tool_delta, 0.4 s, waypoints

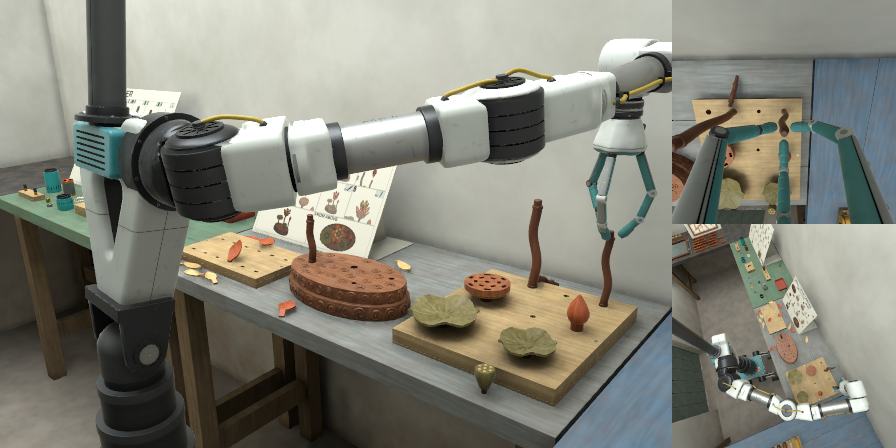R 477 366 1031, 0 100 0, 28 0 -96, 23, tips 0 -18 200, 16 9 199, -16 9 199. Base. Camera 543, -1 31 95, 100 4 0

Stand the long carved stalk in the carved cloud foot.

R500500500500500500487t500509500i495497500m506497500
